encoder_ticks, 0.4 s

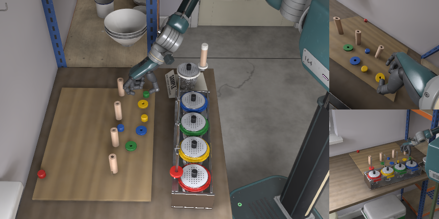R joints 93 76 -123 109 42 -33 82, 515 -312 65, 5 24 -97, 97 -24 0, 29, tips 16 16 107, 16 78 107, 6 43 74, -10 40 66, -22 39 59. Torso joints 775. Base. Camera 829 629 1047, -27 -63 -73, -92 38 1
3107,2910,647,3292,2525,1675,2976,29,16,16,107,16,78,107,6,43,74,-10,40,66,-22,39,59,775,0,0,2048

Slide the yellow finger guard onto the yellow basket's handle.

3038,2907,668,3240,2524,1756,2920,29,16,16,107,16,78,107,6,43,74,-10,40,66,-21,39,59,775,0,0,2048
